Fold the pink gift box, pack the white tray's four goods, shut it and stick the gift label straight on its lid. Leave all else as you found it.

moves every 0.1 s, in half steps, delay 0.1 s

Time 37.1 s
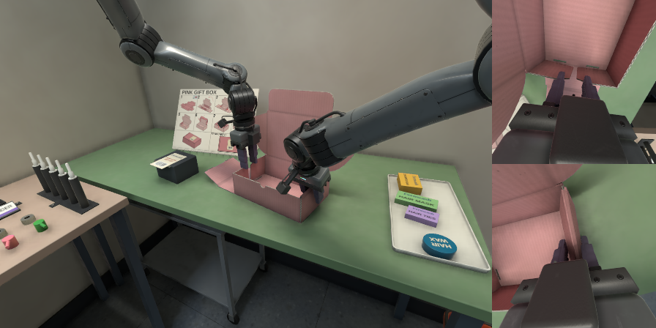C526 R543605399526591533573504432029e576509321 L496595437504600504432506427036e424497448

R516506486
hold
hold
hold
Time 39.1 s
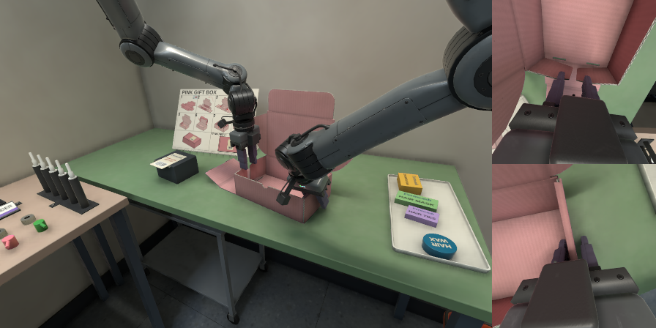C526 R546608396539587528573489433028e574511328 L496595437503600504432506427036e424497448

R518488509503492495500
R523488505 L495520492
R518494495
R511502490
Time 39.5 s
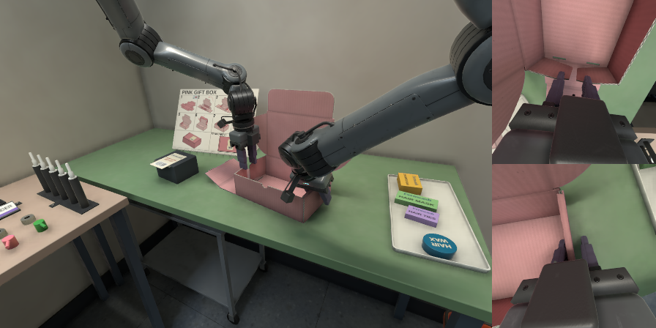C526 R548606398540586531575488435028e577510329 L496595437503600504432506427036e424497448

R512508489499500497500
R512518489
R511528490
R509534489
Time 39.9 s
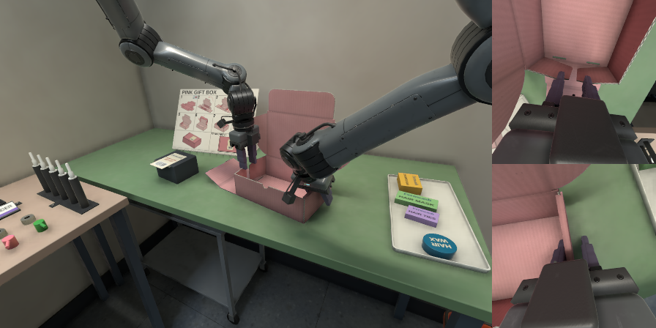C526 R549607398540586532576489435029e577509328 L495595437503600504432506427037e424497448

R509536489
R511532490
hold
R513530491
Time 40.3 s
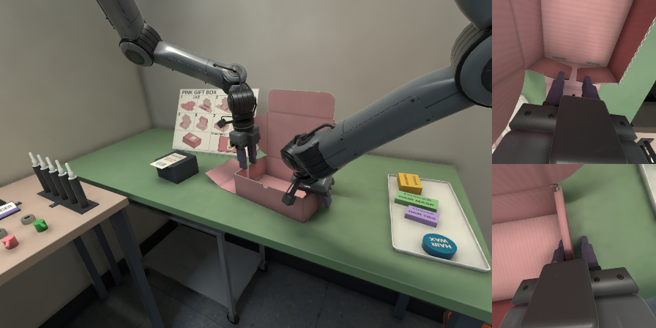C526 R548609397538588530576490435028e576510327 L495595437503600504432505427036e424497447

hold
L498516492497498501464
R512528493 L498498496494486501500
R510526495 L497480501492472505500
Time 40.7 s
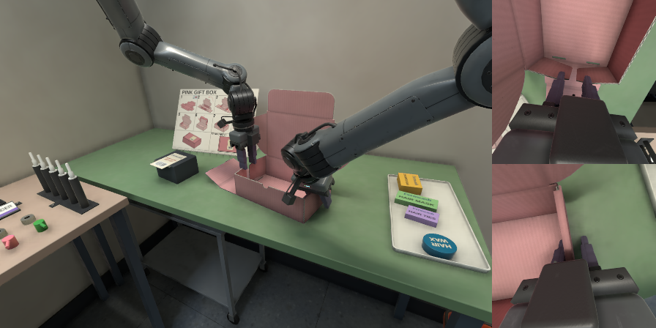C526 R548609397537588529576490435028e576510326 L495595437503600504432505427036e424497447

R509526497 L490474512493466503500
R508526498 L479476525494466501500
R506524499 L460490536496466500500
R504524500 L452500541497466498500
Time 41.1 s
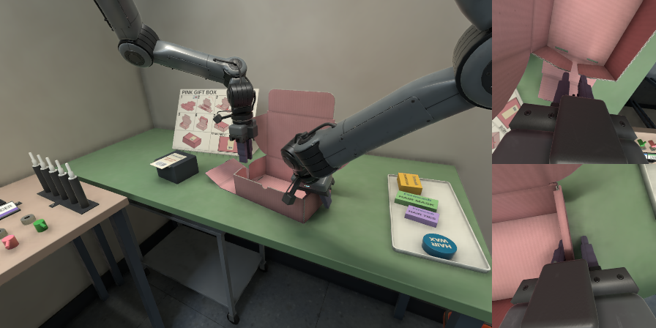C526 R548609397537588529576489436028e576510327 L493590440501600500450500413013e422497448

R503522502 L447502542497466498500
L446502544498466499500
R501522503 L446504544497466501500
R500520504 L446504544496466500500
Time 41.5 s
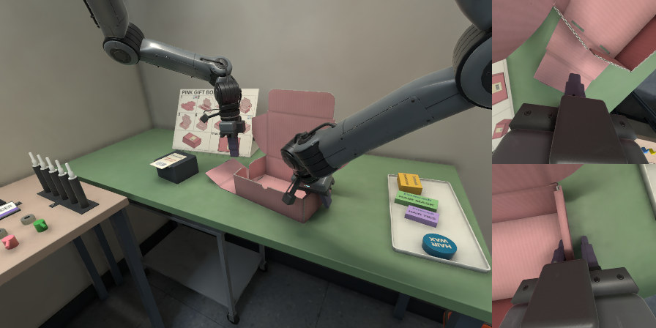C526 R548609397537588529576489436028e576510327 L482590449502600498475498403000e411494448

R500518504 L445504545497466498500
L443504544498468499500
R500516504 L446504544498468499500
L451504542498464499500
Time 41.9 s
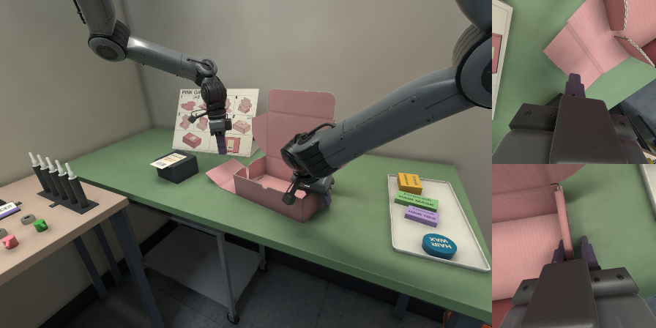C526 R548609397538588530576489436028e576510327 L471591459504600496501496400000e402491447

R501516503 L468502524497458501500e481490497
L487500509497452501500
L498500503497450501500
L497506501496450502500
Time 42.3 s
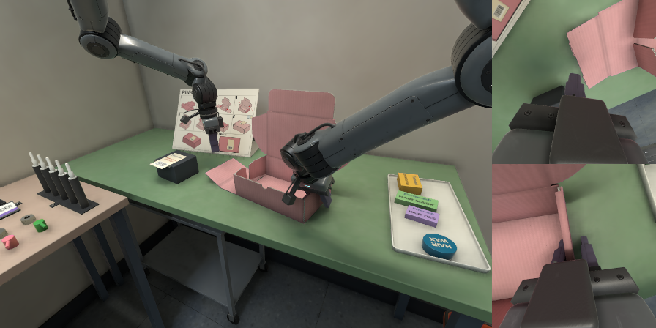C526 R548608397538587530576489436028e576510327 L464591465506600495532494406000e397489447

L497526501494460501500
L498548499494470498500
L498558499495474497500
L497558501495476497500
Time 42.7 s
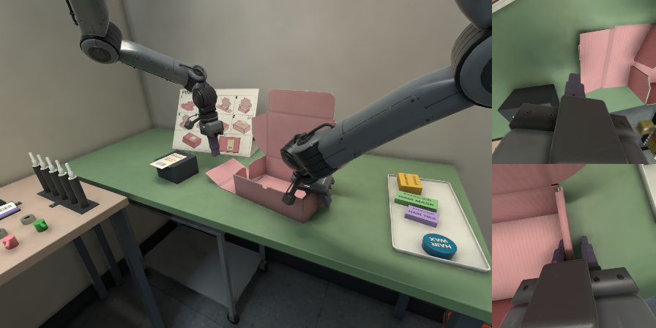C526 R548608397538587530576489436028e576510327 L464597465507600493560490421000e399493444

L496558502493476496500
L496554502493478496500
L497532501497486498500
L497510501
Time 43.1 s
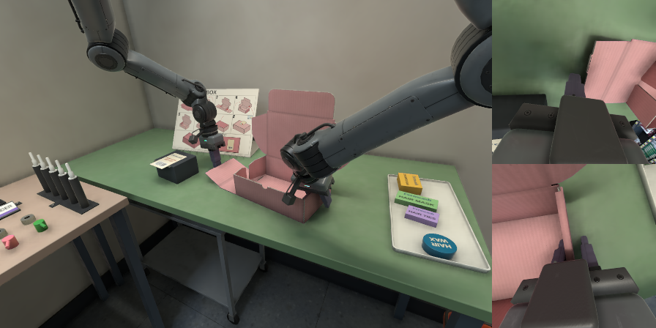C526 R548608397538587530576489436028e575510327 L464610465511599490573484434000e404498440

hold
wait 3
L494500501
hold
hold
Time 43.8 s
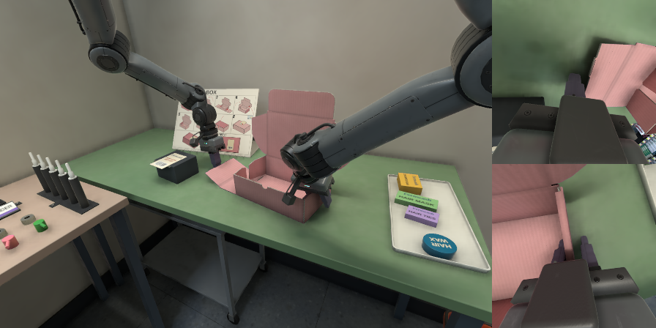C526 R548608397538587530576489436028e575510327 L464611465512599490575484435000e404499440

hold
L507500493490500489500
L517498485480500475540
L522490481478500472540
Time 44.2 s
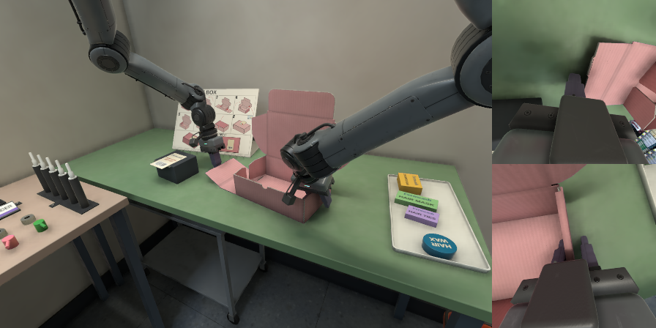C526 R548608397538587530576489436028e575510327 L466611463518597484573476436000e404499440

L523482479478500474540
L527482477485500483540
L534488472494500494540
L527480477500500500527
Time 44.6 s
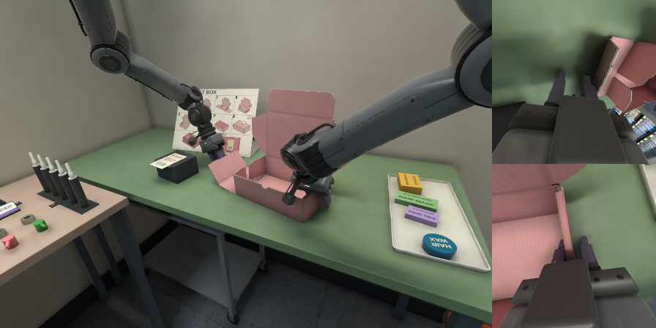C526 R548608398538587530576489436028e576510327 L471608459532590472569457441040e405499440

L527470477
L530460472
L536454466
L535458468e492494502
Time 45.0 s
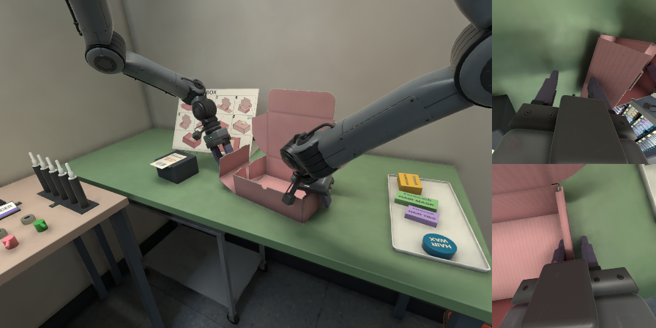C526 R548608398538587530576489436028e576510327 L477600453532591473569458441059e402499438

L535464468
L536472471
R502516501 L537478469
L540482467
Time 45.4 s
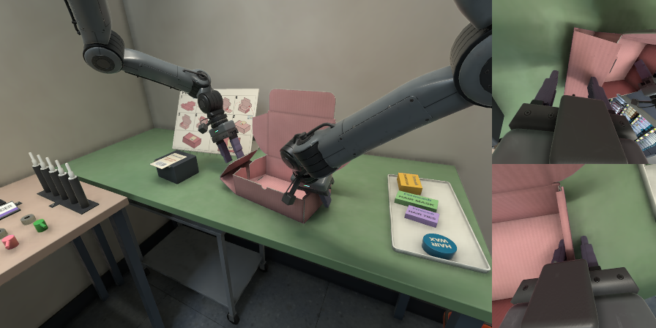C526 R548608398538587530576489436028e575510327 L485593447532591473569458441059e401499438

L540486467
L538490467
L535494468
L535498468
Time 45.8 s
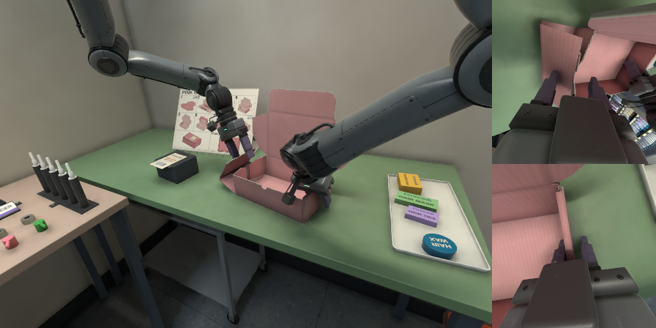C526 R548608398538587530576489436028e575510328 L494590439532591473569458441060e405501437

L533502471
L527514480503498495500
L519530489509496494500
L510544499519492493500
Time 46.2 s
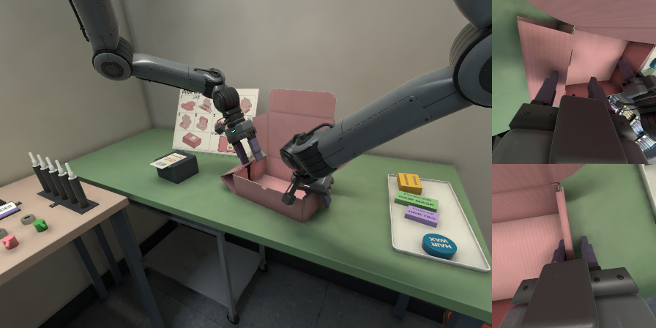C526 R548608398538587530576489436028e575510328 L500590434533591475569458440059e408504435

L512558503528490494470
L519560500531492496500
R504500498500500500500 L503496502501500498500
hold
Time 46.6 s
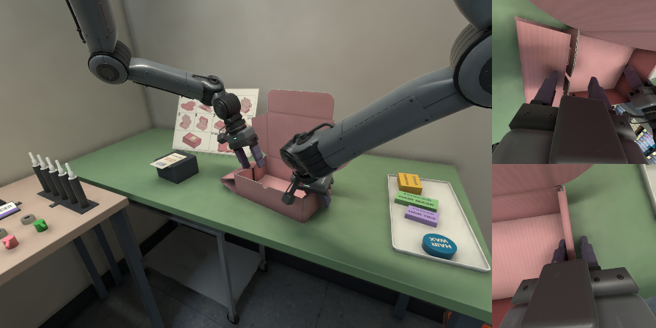C526 R548608398537588530576489436028e575510327 L501595434534593484571464439060e407505432

hold
L499502497
L498502499500500500510
L498502499500500500514
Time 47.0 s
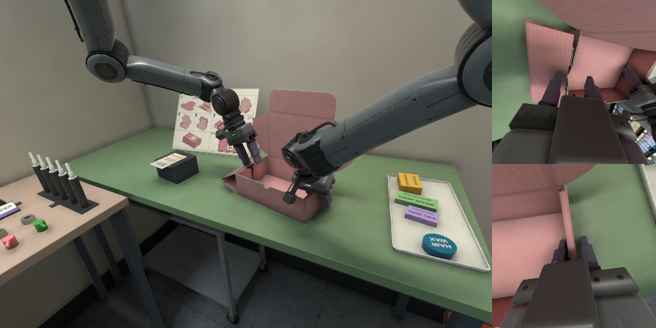C526 R548608398537588530576489436028e576510326 L500593435534593485571464439038e406505432

hold
hold
hold
hold
